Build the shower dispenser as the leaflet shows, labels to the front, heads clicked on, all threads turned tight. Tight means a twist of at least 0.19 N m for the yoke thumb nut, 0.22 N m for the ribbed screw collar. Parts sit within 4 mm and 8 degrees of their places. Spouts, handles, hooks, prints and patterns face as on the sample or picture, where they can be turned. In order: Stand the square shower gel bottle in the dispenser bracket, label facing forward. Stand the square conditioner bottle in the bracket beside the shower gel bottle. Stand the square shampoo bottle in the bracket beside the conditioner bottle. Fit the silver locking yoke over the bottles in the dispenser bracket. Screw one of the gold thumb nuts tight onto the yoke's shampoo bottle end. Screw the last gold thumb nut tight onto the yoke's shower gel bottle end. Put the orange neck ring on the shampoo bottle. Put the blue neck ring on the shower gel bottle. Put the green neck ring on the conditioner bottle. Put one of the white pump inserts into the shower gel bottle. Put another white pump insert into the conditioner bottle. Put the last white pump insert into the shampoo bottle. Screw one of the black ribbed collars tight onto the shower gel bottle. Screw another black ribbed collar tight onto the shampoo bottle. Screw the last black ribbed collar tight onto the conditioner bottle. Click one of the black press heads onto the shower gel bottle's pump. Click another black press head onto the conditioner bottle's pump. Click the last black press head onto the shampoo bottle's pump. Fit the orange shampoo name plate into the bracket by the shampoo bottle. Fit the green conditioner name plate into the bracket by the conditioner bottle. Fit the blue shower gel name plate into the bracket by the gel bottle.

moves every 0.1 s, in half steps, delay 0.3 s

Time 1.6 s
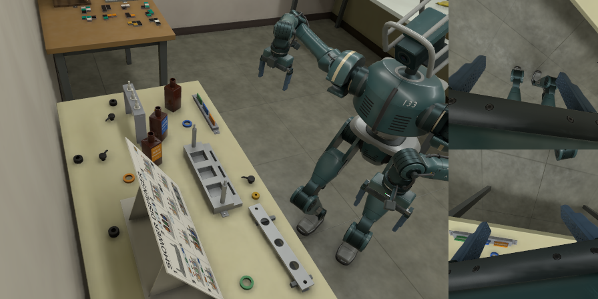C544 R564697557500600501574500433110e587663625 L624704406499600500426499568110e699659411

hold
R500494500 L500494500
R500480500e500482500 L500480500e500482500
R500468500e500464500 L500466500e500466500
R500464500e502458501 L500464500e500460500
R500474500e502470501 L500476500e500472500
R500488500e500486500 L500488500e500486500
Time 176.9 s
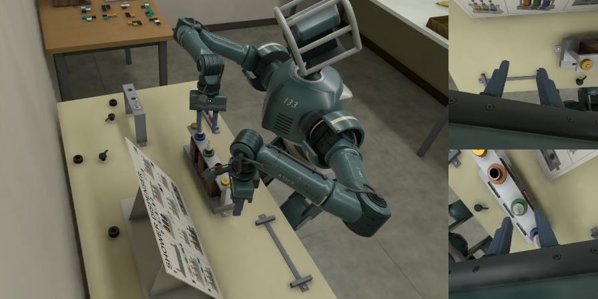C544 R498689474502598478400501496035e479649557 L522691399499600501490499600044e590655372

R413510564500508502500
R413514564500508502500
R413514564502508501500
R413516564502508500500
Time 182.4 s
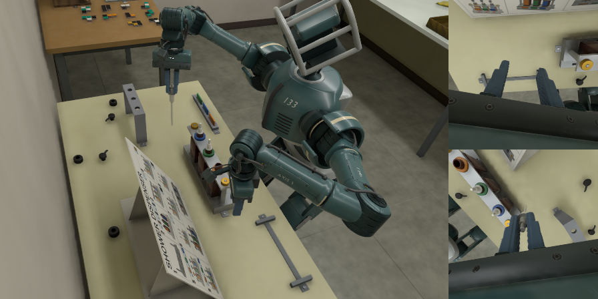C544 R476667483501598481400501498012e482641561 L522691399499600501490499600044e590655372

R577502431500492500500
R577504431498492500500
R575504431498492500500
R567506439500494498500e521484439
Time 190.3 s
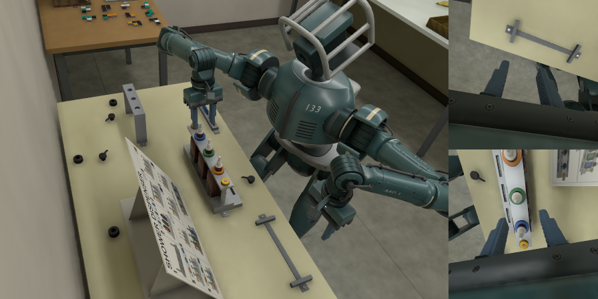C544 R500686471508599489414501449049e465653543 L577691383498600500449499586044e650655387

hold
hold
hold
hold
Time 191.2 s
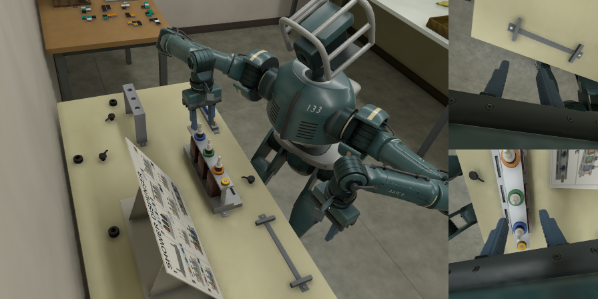C544 R494688473508599488414501449049e465655546 L577691383499600500449499586044e650655387

R403528541505504503500
R401530542505504503500
R403530541505504503500
R402530544505504503500
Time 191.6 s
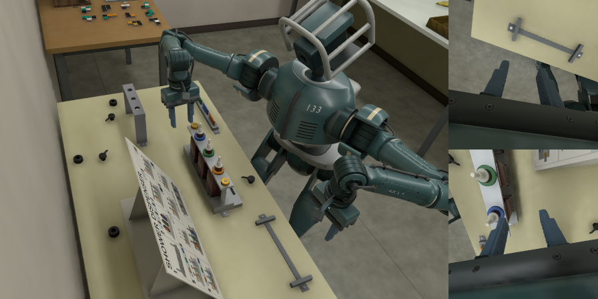C544 R474694482507599491413502452049e466662557 L576691383499600500449499586044e650655387

R403528541503504503500e508510525
R404530543503504503500e507508519
R404530545503504503500e506506515
R406530551505504503500
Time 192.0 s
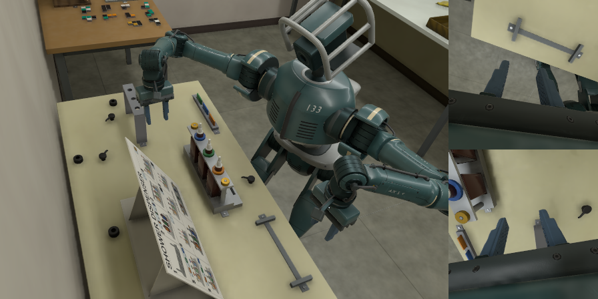C544 R455699490505600493411502454049e468666564 L576691383499600500449499586044e650654387

R409530555505504503500
R414532559505504503500
R418532565503504505500
R423532569503504505500
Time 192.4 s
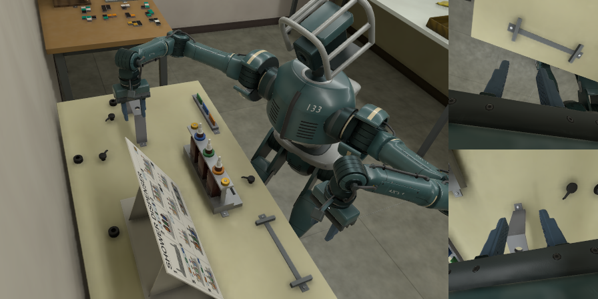C544 R435706501504600496410502457049e469668566 L577691383499600500449499586044e650654387

R426534575503506503500
R432534580503504503500
R437534582503502503500
R441534585502502501500
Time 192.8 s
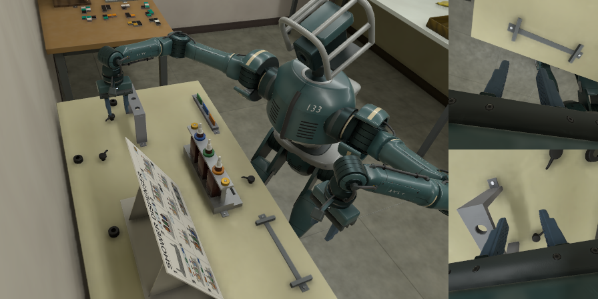C544 R417713516501600499408501460049e470670569 L577691383499600500449499586044e650654387

R444534589
R449534592
R456534594
R467536595
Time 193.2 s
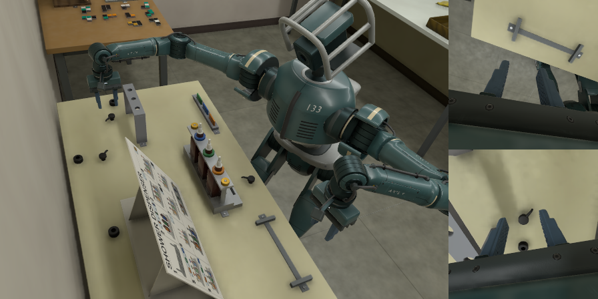C544 R404721534501600500408501461049e470671570 L576691383499600500449499586044e650654387

R477534595
R494530590
R512524578
R525516556
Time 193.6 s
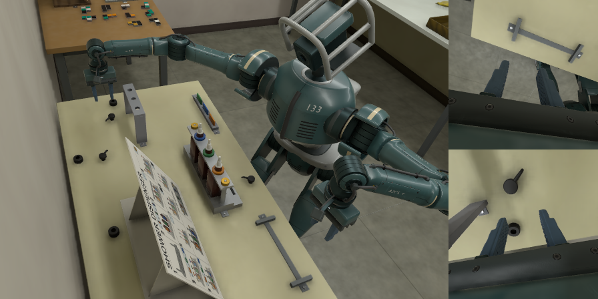C544 R397728555501600500408501461049e470673570 L576691383499600500449499586044e650654387

R525510535
R517506516
hold
hold
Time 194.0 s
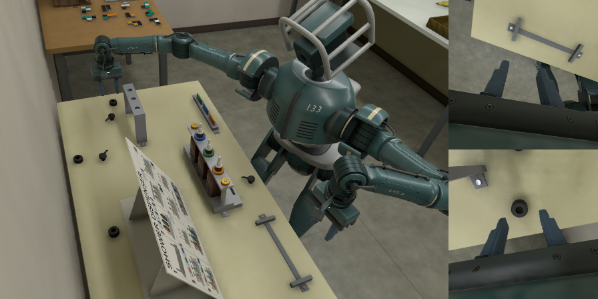C544 R400732568500600500408500461049e475674578 L577691383499600500449499586044e650654387

hold
R499514494
R498530492
R498544492
R499548496
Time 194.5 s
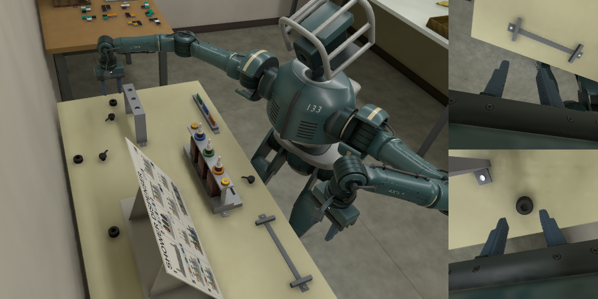C544 R401733568500600500408500461049e475674578 L577691383499600500449499586044e650654387

R500542498
R500528500
R500514500
hold
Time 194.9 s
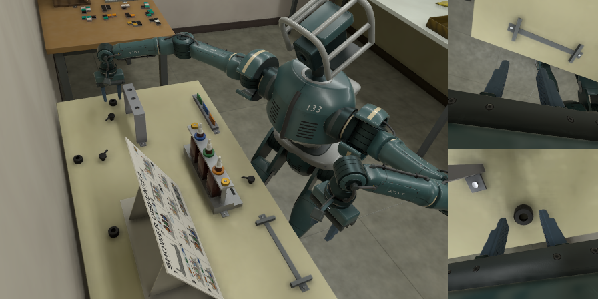C544 R401743567501600500408501461049e474675577 L576691383499600500449499586044e650654387

hold
hold
R500500500500500500460
R500500500500500500460
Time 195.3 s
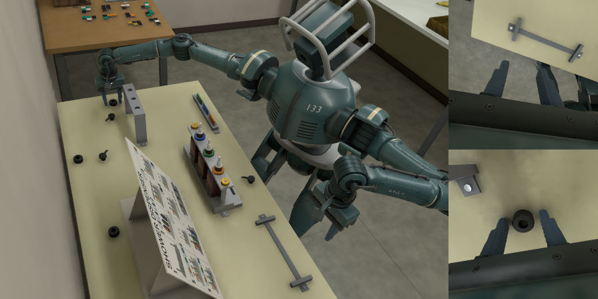C544 R401745567501600500408501461049e474676576 L576691383499600500449499586044e650654387

R500500500500500500460
R500500500500500500462
hold
hold
hold
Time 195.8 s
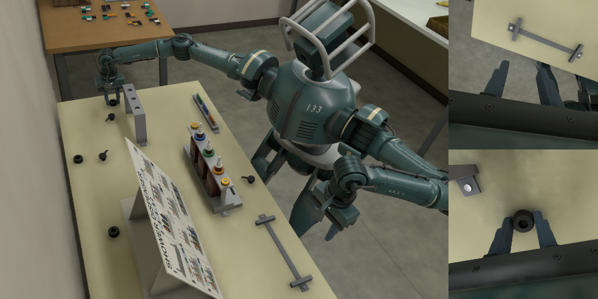C544 R401745567501600500408501461032e474676576 L577691383499600500449499586044e650654387

hold
R497484488
R493468473
R486466446500498500500
R482470422500494500500
R477474405500484500500
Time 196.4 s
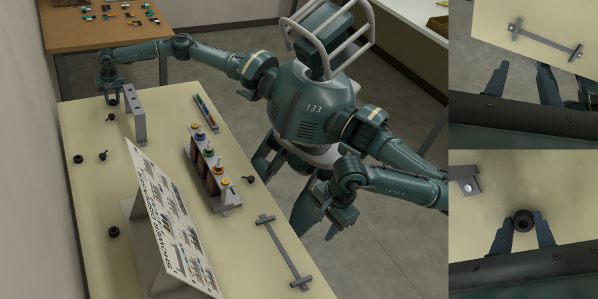C544 R400742565500600500408500461031e473675576 L576691383499600500449499586044e650654387

R478474400500472500500
R489474400500454502500
R503472398500442502500
R522470401500436500500
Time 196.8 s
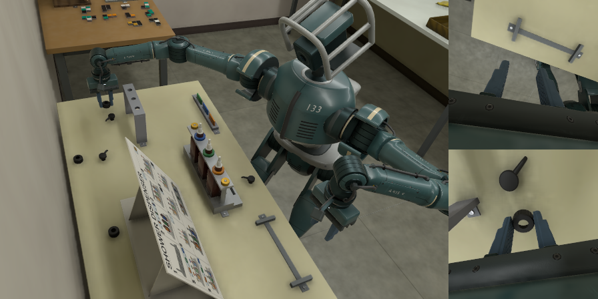C544 R396736548500600500412500453031e468675565 L577691383499600500449499586044e650654387

R540470407500432498500
R555468418500432500500
R567466425500432500500
R576468435500432498500
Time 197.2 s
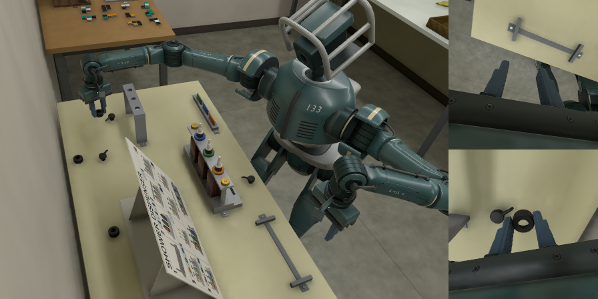C544 R399730526500600500439500420031e466674560 L576691383499600500449499586044e650654387

R582470440500432498500
R585470445500432498500
R587468446500432498500e504488509
R590468448500432498500e503488503
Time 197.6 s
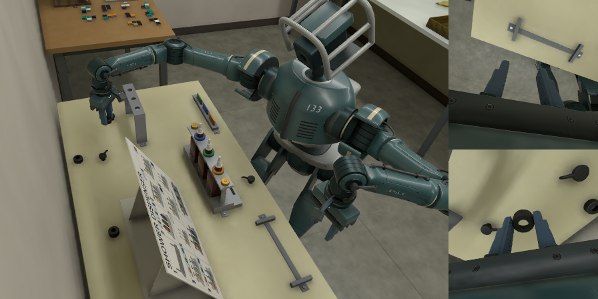C544 R414723511500600501487501401031e467673564 L577691383499600500449499586044e650654387

R591468452500432498500e500492498
R590468456500432498500e499494496
R590466458500434498500e498488492
R594464463500434498500e495492487
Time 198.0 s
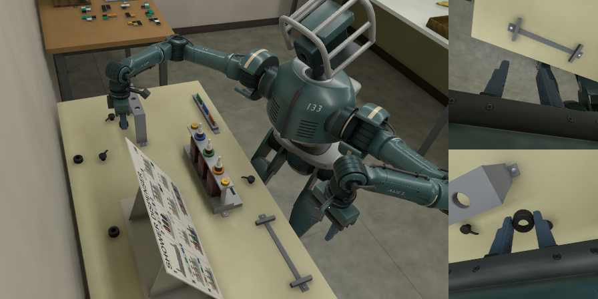C544 R433716499500600500538501407031e468671565 L577691383499600500449499586044e650654387

R595462469500432500500e495494487
R595462476500432500500e495490487
R595460484501434498500e495482481
R598458489501432498500
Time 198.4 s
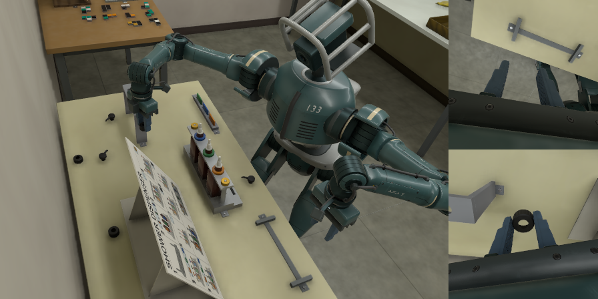C544 R453708491500600500578500438031e467669563 L576691383499600500449499586044e650654387

R598458495500434498500
R599460499500444498500
R598466502500456498500
R587486502500470500500
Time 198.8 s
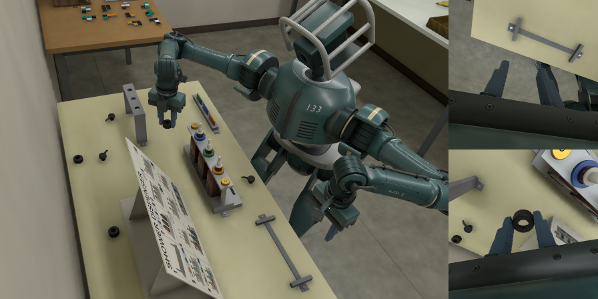C544 R474700488500600500599500484031e466665559 L577691383499600500449499586044e650655387

R568508501501486498500
R541526500501494498500
R514532498
R500522500
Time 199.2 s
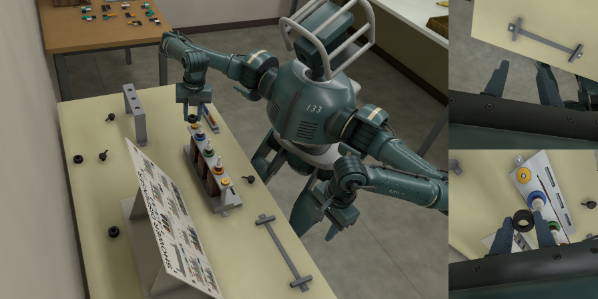C544 R493695489499600500599501513031e465663554 L577691383499600500449499586044e650654387

R498508500
hold
hold
R500502500
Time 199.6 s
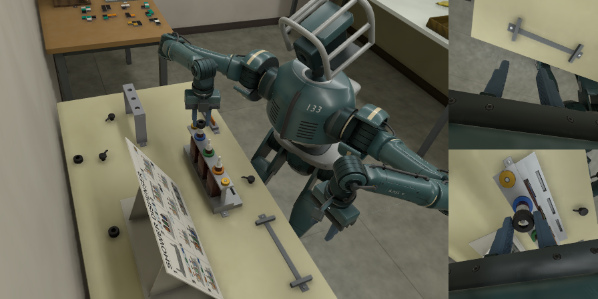C544 R496700489500600501599499515031e465664554 L576691383499600500449499586044e650654387

R500506502
R499508502
R498510500
R500512500
R500512500
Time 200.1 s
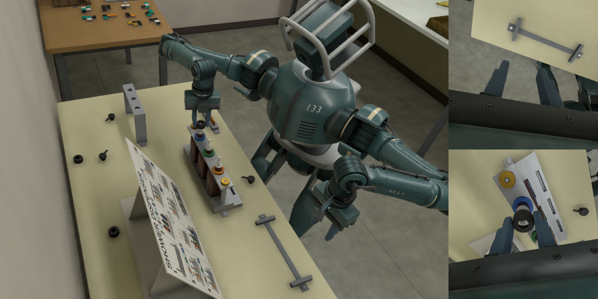C544 R497700489500600501599499514031e465665554 L577691383499600500449499586044e650654387

R500510500
R500510500
R500512500
R500512500
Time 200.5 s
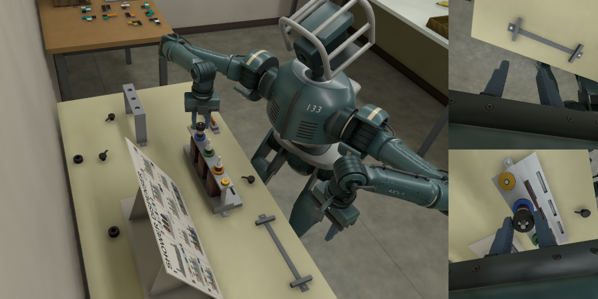C544 R496703489500600501599499514031e465666555 L577691383499600500449499586044e650654387

R500510500
R500510500
R500510500
R500512500
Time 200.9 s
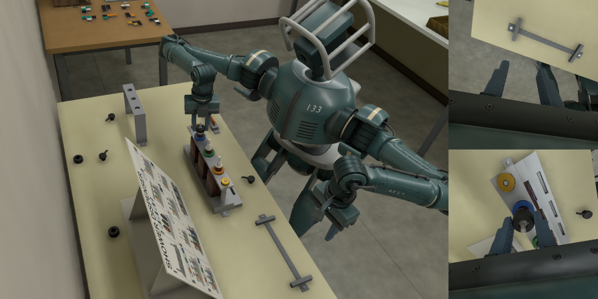C544 R496706489501600501599499514031e465667555 L577691383499600500449499586044e650654387

R500510500
hold
hold
hold
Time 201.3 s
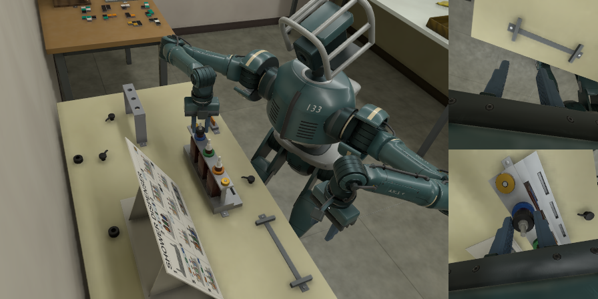C544 R496708489501600501599499514031e465668556 L577691383499600500449499586044e650654387

R500500500500546500500e501492504
R500500500500590500500
R500500500500608500500
R500500500500608502500
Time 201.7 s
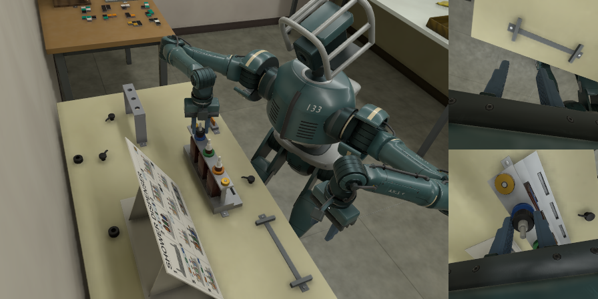C544 R496708489501600501599499511031e465667556 L576691383499600500449499586044e650654387

R500500500500608502500e500490502
R498500500500608502500
R498500500500608500500
R498500500500608500500
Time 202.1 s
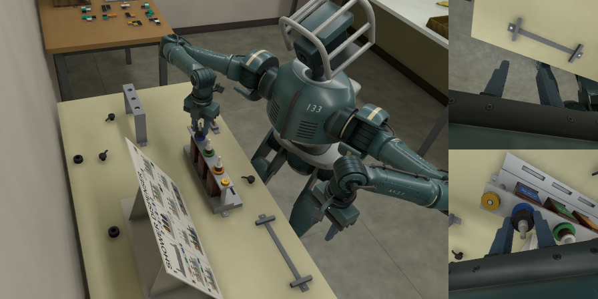C544 R497708489500600501578500437031e465666556 L577691383499600500449499586044e650654387

R500500500500610502500
R500500500500610502500e502488500
R500500500500608502500
R498500500500608500500
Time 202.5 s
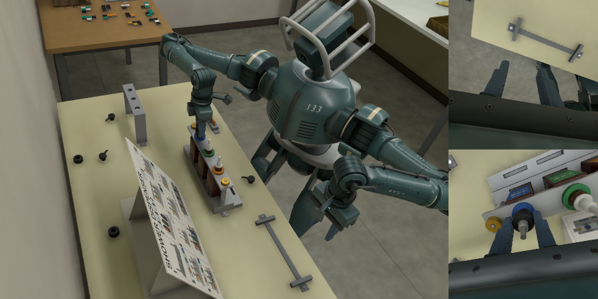C544 R497708489501600500498500400031e465665556 L577691383499600500449499586044e650654387

R498500500500610500500
R499500502502610500500
R500500502502608501500e500490500
R500500502502608501500
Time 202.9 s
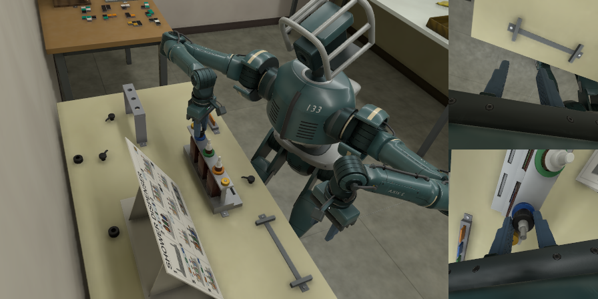C544 R496708489501600500434500425031e465664557 L577691383499600500449499586044e650655387

R500500502502608501500
R500500500502608500500
R500500500502610500500
R500500500502610500500e500492500
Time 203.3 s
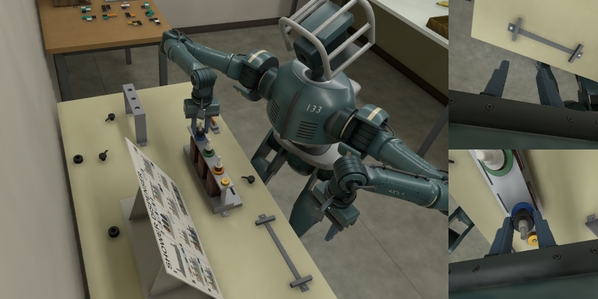C544 R497708489500600500400500496031e466663557 L577691383499600500449499586044e650655387

R500500502500610500500
R500500502500608500500
R500500500502608500500e501490498
R500500500502610500500
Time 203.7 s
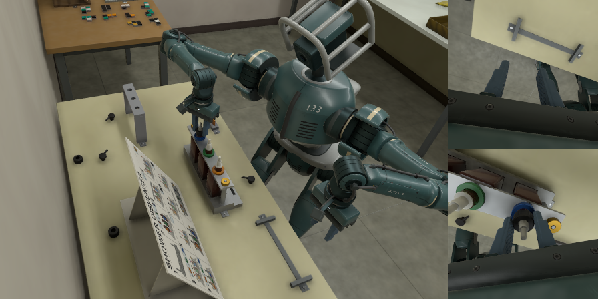C544 R496708489501600500428500570031e466662557 L576691383499600500449499586044e650654387

R500500500502608500500
R500500500500608500500
R500500500500608500500
R500500500500600500500e502490501
